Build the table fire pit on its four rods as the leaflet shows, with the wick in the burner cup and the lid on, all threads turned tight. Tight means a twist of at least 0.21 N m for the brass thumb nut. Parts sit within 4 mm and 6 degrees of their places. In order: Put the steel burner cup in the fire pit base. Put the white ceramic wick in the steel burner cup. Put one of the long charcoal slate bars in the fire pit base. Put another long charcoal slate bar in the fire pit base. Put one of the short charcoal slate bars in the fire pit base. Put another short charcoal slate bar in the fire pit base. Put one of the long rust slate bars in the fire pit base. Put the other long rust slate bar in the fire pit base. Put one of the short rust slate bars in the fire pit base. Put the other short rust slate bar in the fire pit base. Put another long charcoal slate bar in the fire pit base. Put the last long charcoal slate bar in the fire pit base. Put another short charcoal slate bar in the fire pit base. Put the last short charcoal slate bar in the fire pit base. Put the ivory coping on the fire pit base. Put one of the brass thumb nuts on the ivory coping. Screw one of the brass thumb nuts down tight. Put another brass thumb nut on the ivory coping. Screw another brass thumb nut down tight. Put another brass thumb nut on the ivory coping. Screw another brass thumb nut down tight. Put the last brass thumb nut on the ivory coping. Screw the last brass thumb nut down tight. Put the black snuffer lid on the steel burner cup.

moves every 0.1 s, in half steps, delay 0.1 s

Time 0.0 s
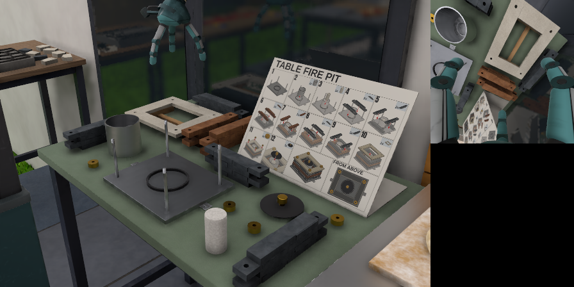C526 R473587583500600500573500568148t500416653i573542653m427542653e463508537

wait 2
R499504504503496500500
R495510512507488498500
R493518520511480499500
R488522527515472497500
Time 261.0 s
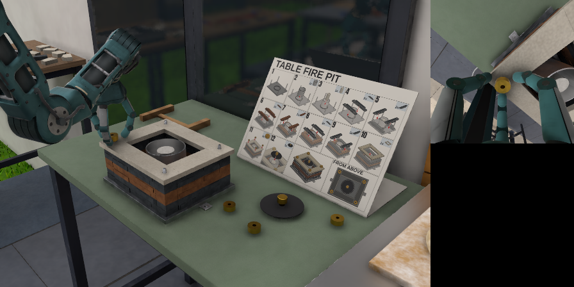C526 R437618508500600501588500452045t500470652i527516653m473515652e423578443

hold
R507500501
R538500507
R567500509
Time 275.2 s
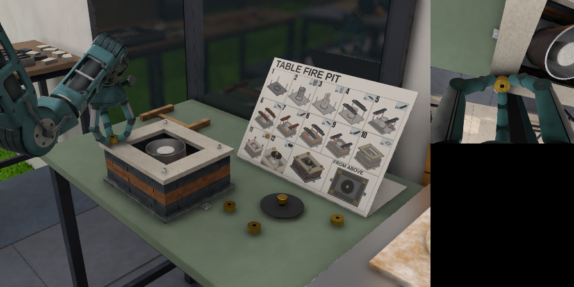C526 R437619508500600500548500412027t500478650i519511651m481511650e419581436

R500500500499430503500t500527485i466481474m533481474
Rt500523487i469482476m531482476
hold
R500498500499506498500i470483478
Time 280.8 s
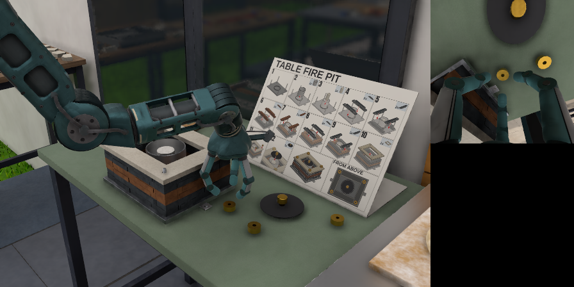C526 R510637473500600500471500404047t500468652i528516653m473516652e445575429

R497544499
R500536500t500505500i495497500m504497500
R500530500t500510500i490494500m509495500
R500520500t500511500i489494500m510494500
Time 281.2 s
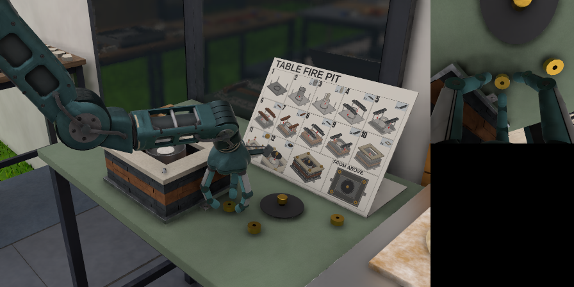C526 R510646472500600500470500405042t500470652i526515653m474515652e446574430

Rt500511500i490494500m510494500
Rt500503499i495497498m504498498
Rt500507496i489494493m510494494
Rt500514492i480489487m519489488
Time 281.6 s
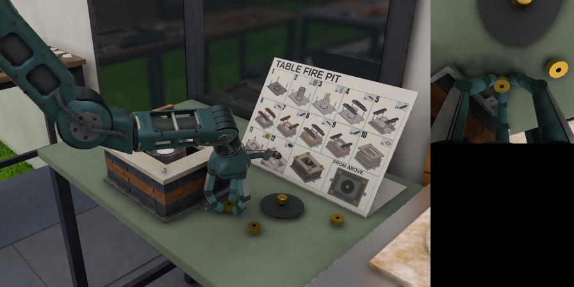C526 R510648472500600500470500405025t500479652i518510653m482511652e446574430

R500500500t500518491i477487485m522487486
Rt500517492i479488487
Rt500516492m521488487
hold
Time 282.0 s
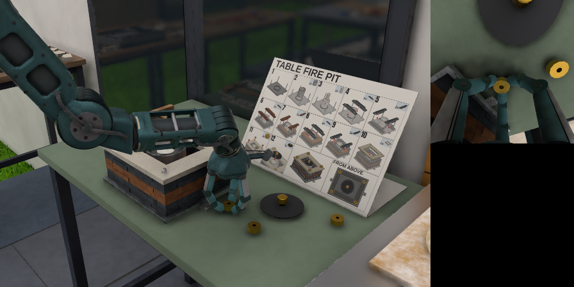C526 R510648472500600500470500405023t500480651i516510651m483510651e446574430

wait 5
R497478499
R497452499
R493422499500498500500
R488404500500494500500
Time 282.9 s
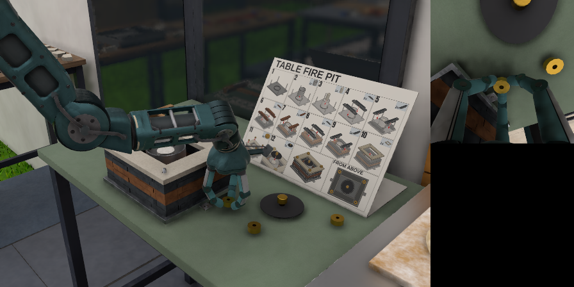C526 R510643472500600500470500405023t500480651i516510651m483510651e445575429

R472396499500488500500
R455400497498482501500
R435412494498472501500
R418426492499464503500
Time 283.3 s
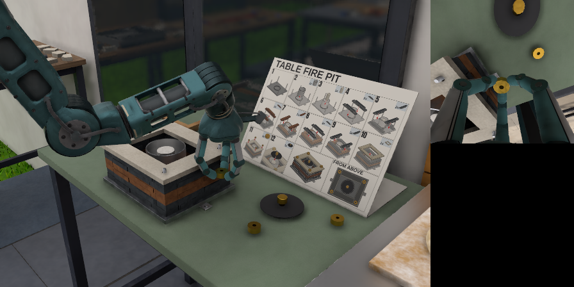C526 R505623472501600500478501403023t500480651i516510651m483510651e441577428

R406444487499460503500
R403460485498458501500
R408476482500458500500
R420488482501462502500
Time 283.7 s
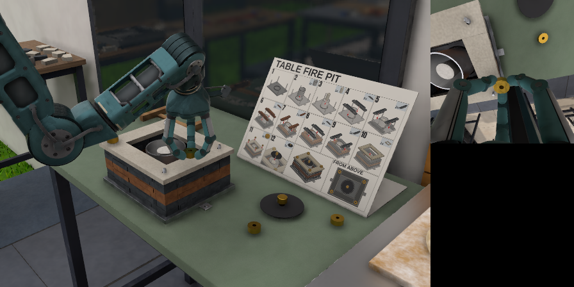C526 R487610470501600500504500400023t500480651i516510651m483510651e433580425

R440496485499472503500
R458498489499480503500
R478500494499488503500
R492500498
